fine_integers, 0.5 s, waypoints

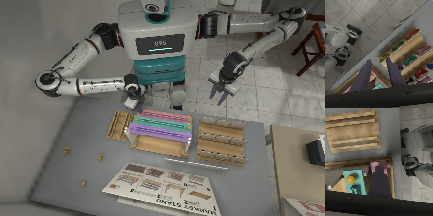R 278 -143 888, 0 1 -100, -85 53 0, 0. L 329 250 1008, 0 0 -100, 77 63 0, 40. Base. Camera 723 -49 1730, -47 4 -88, 12 99 -2
27751,-14265,88820,-15186,27426,40,0,32869,24986,100815,13434,28386,57,3983,0,0,0

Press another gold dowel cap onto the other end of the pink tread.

27719,-14572,87009,-15196,27486,53,5,32930,24956,100782,13438,28397,54,3984,1,0,-3
